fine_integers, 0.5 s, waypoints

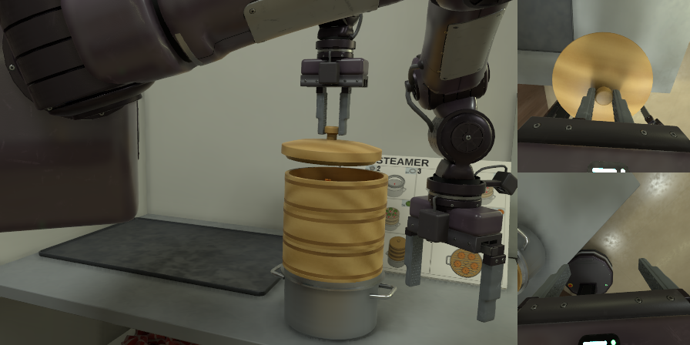R 519 -172 153, 0 1 -100, 8 -100 -1, 110. L 506 112 354, 0 0 -100, 69 -72 0, 27. Base. Camera 61 -628 400, 37 92 -15, 93 -38 1
51866,-17231,15283,-31333,-1181,53,11000,50568,11151,35404,-29114,-11700,33,2672,0,0,0

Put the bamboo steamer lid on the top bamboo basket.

51850,-17242,15278,-31329,-1182,46,11000,49897,8324,35093,-29155,-11703,67,0,0,-6,-1
